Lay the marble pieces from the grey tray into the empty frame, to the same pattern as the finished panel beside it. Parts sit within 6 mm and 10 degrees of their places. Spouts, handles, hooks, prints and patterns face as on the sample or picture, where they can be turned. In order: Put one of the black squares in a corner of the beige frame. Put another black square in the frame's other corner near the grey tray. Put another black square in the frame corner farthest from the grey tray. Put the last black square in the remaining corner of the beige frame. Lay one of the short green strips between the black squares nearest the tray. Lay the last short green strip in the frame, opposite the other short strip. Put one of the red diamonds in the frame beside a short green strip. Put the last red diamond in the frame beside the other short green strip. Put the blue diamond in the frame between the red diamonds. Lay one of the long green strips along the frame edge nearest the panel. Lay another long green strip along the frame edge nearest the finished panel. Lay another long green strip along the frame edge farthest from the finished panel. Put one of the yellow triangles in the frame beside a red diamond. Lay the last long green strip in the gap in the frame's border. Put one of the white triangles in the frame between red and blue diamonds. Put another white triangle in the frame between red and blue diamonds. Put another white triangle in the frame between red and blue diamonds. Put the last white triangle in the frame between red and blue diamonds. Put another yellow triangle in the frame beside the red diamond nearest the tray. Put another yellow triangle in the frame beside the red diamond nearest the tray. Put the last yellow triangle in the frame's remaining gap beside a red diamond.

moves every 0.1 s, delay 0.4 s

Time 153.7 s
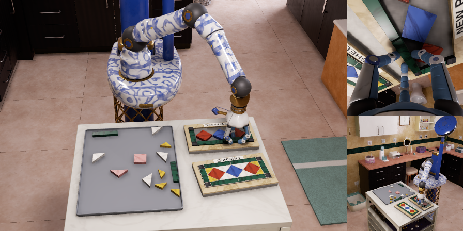C537 R564784582501600501580499560028t500479646i521512647m482508646e523678637

R500500498t500499501m499502501
R500500496
R500500496
Rt500499500
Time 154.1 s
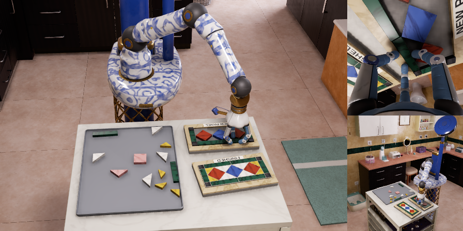C537 R564784582501600501580499560032t500476646i522512647m479511646e523678637

hold
hold
hold
R500493500t500498500i502501500m498501500
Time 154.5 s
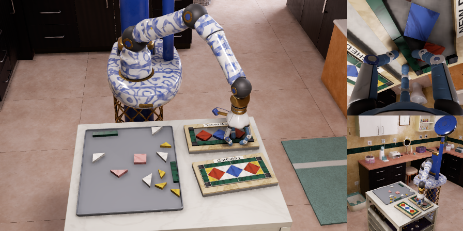C537 R564784581501600501580499560034t500475647i522512647m478513647e523678636

R498487500t500497500i503502500m497502500
R490485502500503500500t500497500m497502500
R480486504501507500500
R465486507501512500500
R452487509502517500500
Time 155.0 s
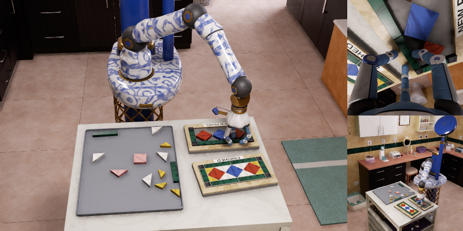C537 R564782581501600501580499560037t500474647i523513647m478513647e523678637

R441489510502520500500e475471510
R435491511503522501500e474473510
R433493512503523501500e473475508
R432495512503523501500e473478506
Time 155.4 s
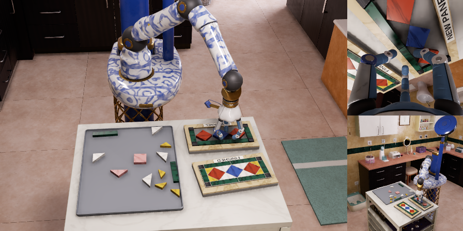C537 R553776583502600501587498549042t500471647i525514647m475515647e518670639

R432496511503523502500
R432497511503523502500
R432499511503523502500
R432501512503523502500
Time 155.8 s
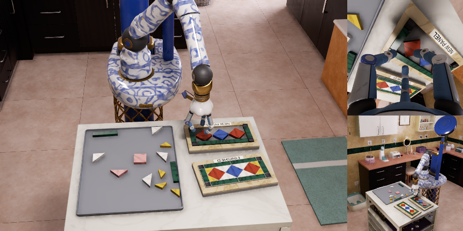C537 R530773588503600504597496523042t500471647i525514647m475515647e506658643

R432502512504523502500e480494496
R432502511504523502500e483497493
R432504511503523503500e483499489
R431506511503523503500e483501485
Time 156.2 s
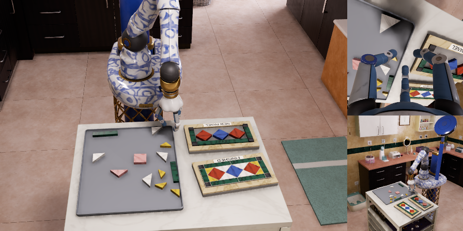C537 R498772593504600507599497486042t500471647i525514647m475515647e494651644

R431508512503523503500e483505479
R433509511504523503500e483509475
R441511510503520503500e484512473
R451512509503516503500
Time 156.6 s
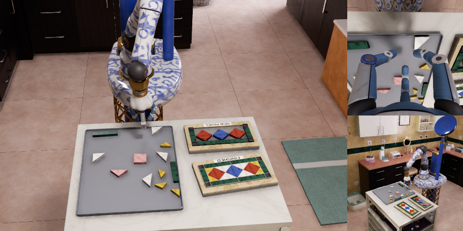C537 R469774599505599510589500454042t500471647i525514647m475515647e485648641

R466512506502511502500
R479511504501507502500
R491508502
R498504501500501501500
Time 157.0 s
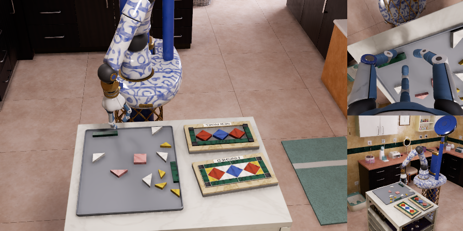C537 R446777603506599512572504431042t500471647i525514647m475515647e477652631

hold
hold
hold
hold
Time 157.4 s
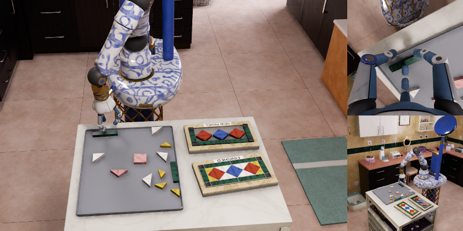C537 R436782605505599514563507423042t500471647i525514647m475515647e473655624

hold
R499505500
R499509500
R499508500
R500504499
R500502497
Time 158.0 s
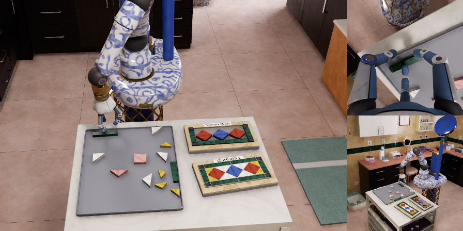C537 R436782605505599514563507423042t500471647i525514647m475515647e473655624

R500501495m499500500
R500501493
R500501493m497502501
hold
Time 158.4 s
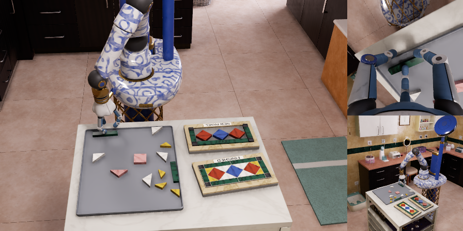C537 R435785605505599513563507423041t500471647i525514647m476514646e472657622

hold
Rm496503502
Rm495504502
R500499499
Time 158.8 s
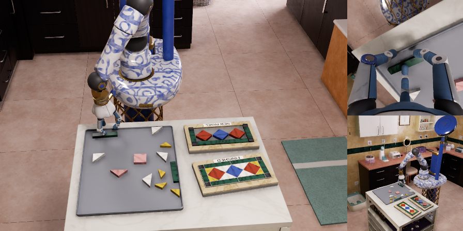C537 R435785602505599514563507423040t500471647i525514647m477513646e473658621

R500496499m494504502
R500493500500501500500
R500494500500506501500m499501500
R500497499500513502500m502499500
R500499498499523503500m503498499e510503498
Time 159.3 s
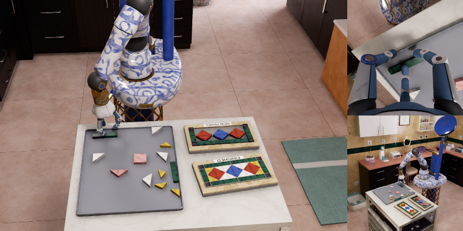C537 R435785602505599513563507423042t500471647i525514647m475515647e473658621

R499499497499531505500
R499500497499537506500
R499500496498541505500
R499500496497543505500e514506499
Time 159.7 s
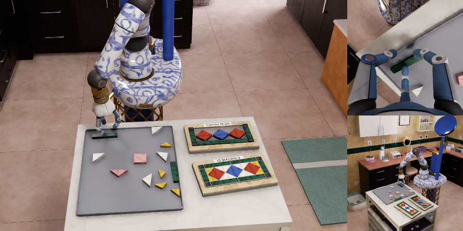C537 R435783602505599513556508417044t500471647i525514647m472516647e474657622

R499500496497543505500e516507498
R499501496497543504500e515508497
R499501496497543503500e513508497
R499501497497538502500e511507497
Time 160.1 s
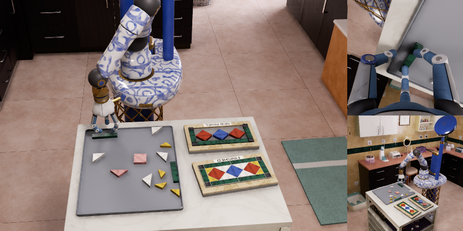C537 R435783600503600508498508400042t500471647i525514647m474515647e479659621

R499501497497531502500
R499501498498521501500
R500501499499513500500
R500501500
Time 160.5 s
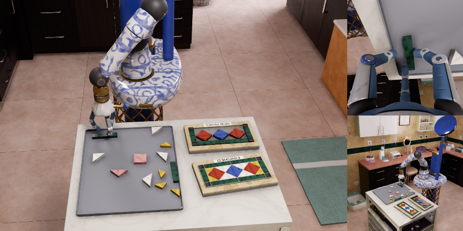C537 R435783598501600503445503416042t500471647i525514647m474515647e485662620

R500502500
R500501500500500500500
hold
R500500500
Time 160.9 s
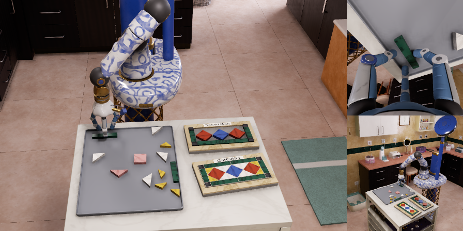C537 R434784597500600500420500441042t500471647i525514647m474515647e488664619

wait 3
R500506500
R501512500
R500511500
R500507500
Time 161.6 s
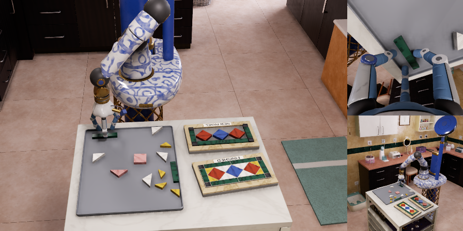C537 R434784597500600500419500441042t500471647i525514647m474515647e488664619

hold
hold
R500500500
hold
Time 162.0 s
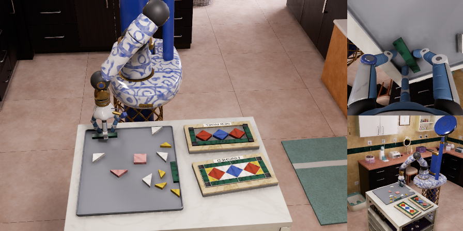C537 R435788597500600500419500441042t500471647i525514647m474515647e487666617

Rt500503500i497498500m503498500
Rt500506500i495497500m507496500
Rm504497500
Rt500506500i495497500m505497500
Rt500503500
Rt500504498i495497498m505497498
